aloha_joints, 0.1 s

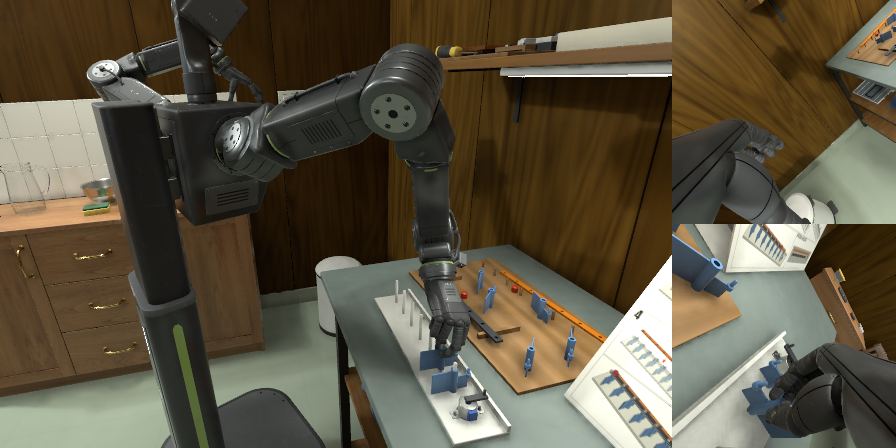R joints -32 117 -22 118 71 -68 144, 243 -520 858, -25 7 -97, -26 -97 0, 6, tips 13 31 105, 20 49 105, 5 50 106, -8 34 52, -18 34 47. L joints 55 129 -25 125 137 -69 -12, 292 359 1231, 0 0 -100, -90 43 0, 81, tips 13 10 103, 18 -89 104, 3 -90 105, -11 -90 102, -24 -88 86. Torso joints 729. Camera -208 -868 1310, 52 77 -36, 82 -58 -4
[0.967, 2.246, -0.432, 2.178, 2.391, -1.200, -0.207, 1.00, 0.013, 0.010, 0.103, 0.018, -0.089, 0.104, 0.003, -0.090, 0.105, -0.011, -0.090, 0.102, -0.024, -0.088, 0.086, -0.557, 2.044, -0.384, 2.066, 1.240, -1.187, 2.514, 0.07, 0.013, 0.031, 0.105, 0.020, 0.049, 0.105, 0.005, 0.050, 0.106, -0.008, 0.034, 0.052, -0.018, 0.034, 0.047, 0.729]

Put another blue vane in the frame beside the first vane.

[0.966, 2.246, -0.432, 2.177, 2.391, -1.201, -0.207, 1.00, 0.013, 0.010, 0.103, 0.018, -0.089, 0.104, 0.003, -0.090, 0.105, -0.011, -0.090, 0.102, -0.024, -0.088, 0.086, -0.585, 2.025, -0.364, 2.057, 1.221, -1.190, 2.524, 0.00, 0.013, 0.036, 0.104, 0.019, 0.047, 0.104, 0.005, 0.047, 0.104, -0.008, 0.034, 0.053, -0.018, 0.034, 0.047, 0.729]
